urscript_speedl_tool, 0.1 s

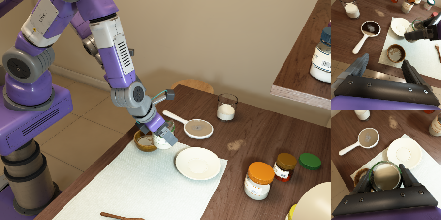R 12 601 725, 47 84 29, 53 0 -85, 72. L -98 562 886, 59 75 -29, -39 -4 -92, 94. Camera 717, 1 57 82, 100 -2 0

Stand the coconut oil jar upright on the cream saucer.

speedl(in_tool([0.069, 0.066, 0.043, -0.39, 0.02, 0.59]), a=5) # right
rq_move(88) # right
speedl(in_tool([0.000, 0.000, 0.000, 0.00, 0.00, 0.00]), a=5) # left
rq_move(1) # left
